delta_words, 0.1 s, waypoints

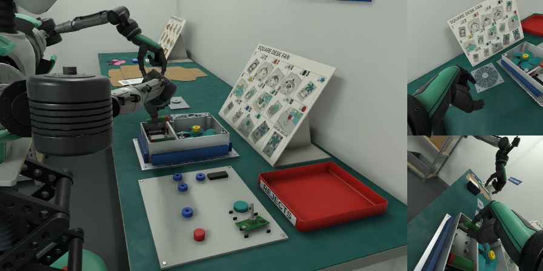R -136 338 852, 1 92 39, -28 -37 89, 5, tips 15 32 124, 16 59 125, 6 45 63, -10 42 56, -22 41 51. L -171 264 1101, 6 96 -29, -98 0 -21, 29, tips 15 -16 125, 15 -77 125, 6 -44 74, -10 -40 66, -21 -39 60. Base. Camera 433, 1 42 91, 100 -2 0

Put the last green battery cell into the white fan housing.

R left 8 down 16 away 18 tipaway 2 ccw 3 close 5t501513496i502487496m500500501r500500500l501499500 L left 1 near 1 tipaway 0 open 1t500500500i500501500m500500500r500499499l501500499 B500500499
